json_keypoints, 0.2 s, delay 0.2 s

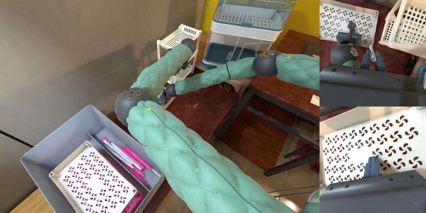R 945 85 18, 40 36 -84, 48 -87 -15, 0. L 931 -62 253, 25 10 -96, 37 -93 0, 14. Base. Camera 350 377 904, 51 -27 -82, -51 -86 -3
{"right": {"points": [896.6, 41.5, 119.2, 939.8, 93.7, 19.7, 949.3, 76.4, 16.7]}, "left": {"points": [900.8, -74.5, 368.4, 937.3, -77.7, 252.9, 924.9, -46.3, 253.1]}, "base": [0.0, 0.0, 0.000]}

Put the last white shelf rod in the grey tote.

{"right": {"points": [896.8, 41.6, 104.8, 939.2, 92.8, 4.4, 948.7, 75.5, 1.5]}, "left": {"points": [901.0, -75.1, 382.1, 934.8, -72.0, 266.6, 927.5, -53.4, 266.7]}}
